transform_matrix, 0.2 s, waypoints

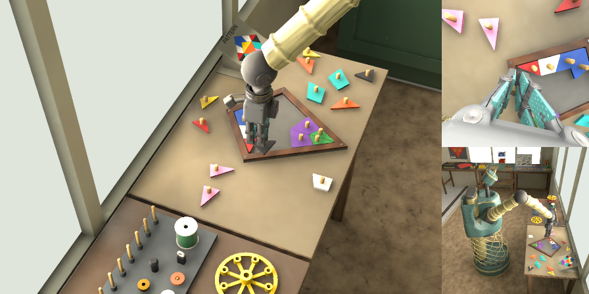R 705 -328 80, 0 1 -100, -10 -99 0, 11. Base. Camera 523 787 1281, 16 -65 -74, -97 -23 -2
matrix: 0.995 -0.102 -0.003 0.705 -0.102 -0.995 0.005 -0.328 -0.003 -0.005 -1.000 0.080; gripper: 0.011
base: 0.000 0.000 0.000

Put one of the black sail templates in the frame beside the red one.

matrix: 0.970 0.244 -0.004 0.707 0.244 -0.970 0.004 -0.332 -0.003 -0.005 -1.000 0.080; gripper: 0.007
